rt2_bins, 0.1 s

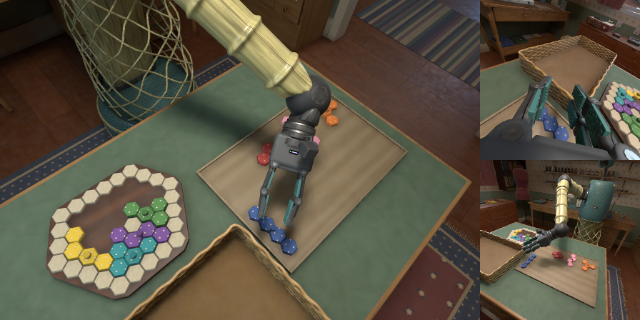R 1054 -373 121, 38 -77 -51, -90 -44 0, 40. Camera 1124 -614 676, -31 43 -85, 74 67 7

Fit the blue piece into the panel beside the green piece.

0 129 128 121 129 128 126 164
